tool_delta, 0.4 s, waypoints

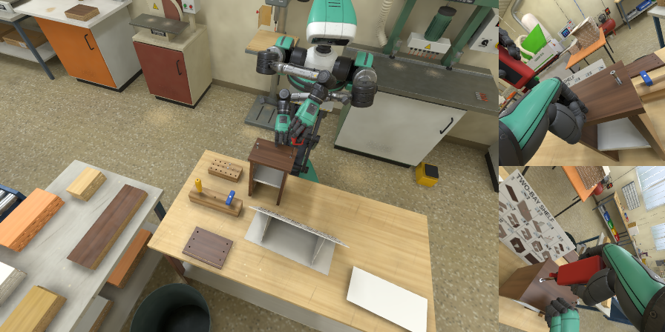R 219 724 720, -31 95 9, -31 -1 -95, 31, tips 18 27 123, 27 77 126, 1 69 125, -12 61 121, -27 66 109. L 154 874 791, -5 95 -32, 8 32 94, 0, tips 21 -44 80, 17 -51 125, 6 -44 75, -10 -40 66, -22 -39 60. Base. Camera 1209, 2 80 60, 100 -3 0

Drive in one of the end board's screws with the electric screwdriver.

R501505508501499502485t512546475i493456483m504483493r500500499l500500500 L499500515498498500500t501500500i499494501m500500500r500500500l500500500 B500500500
